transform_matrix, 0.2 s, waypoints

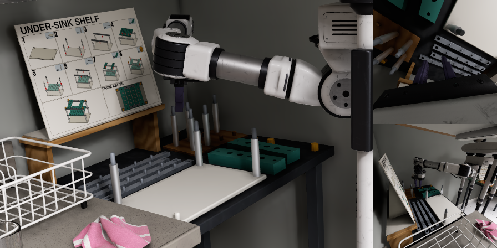R 806 -117 1030, 8 7 -99, -64 77 0, 33. Base. Camera -320 1098 1406, 65 -72 -25, -75 -65 -9
matrix: -0.769 -0.635 0.076 0.806 -0.632 0.772 0.066 -0.117 -0.101 0.003 -0.995 1.030; gripper: 0.033
base: 0.000 0.000 0.000

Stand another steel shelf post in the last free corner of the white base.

matrix: -0.808 -0.587 0.055 0.818 -0.586 0.810 0.035 -0.174 -0.065 -0.004 -0.998 1.027
